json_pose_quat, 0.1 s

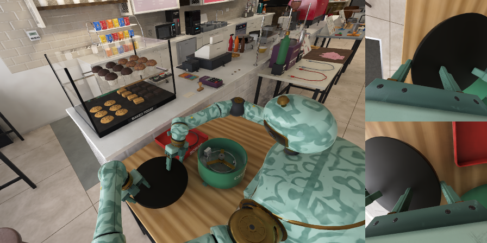R 542 134 74, -1 29 -96, -1 -96 -29, 71. L 538 337 74, 0 -29 -96, 1 -96 29, 71. Base. Camera 90 442 730, 61 -52 -59, -69 -72 -8
{"right": {"position": [0.542, 0.134, 0.074], "rotation": [0.149, -0.989, 0.003, 0.004], "gripper": 0.071}, "left": {"position": [0.538, 0.337, 0.074], "rotation": [0.144, 0.990, 0.005, -0.001], "gripper": 0.071}, "base": [0.000, 0.000, 0.000]}

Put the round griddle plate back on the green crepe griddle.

{"right": {"position": [0.541, 0.140, 0.117], "rotation": [0.160, -0.987, 0.000, 0.002], "gripper": 0.068}, "left": {"position": [0.539, 0.328, 0.117], "rotation": [0.155, 0.988, 0.002, 0.002], "gripper": 0.069}}
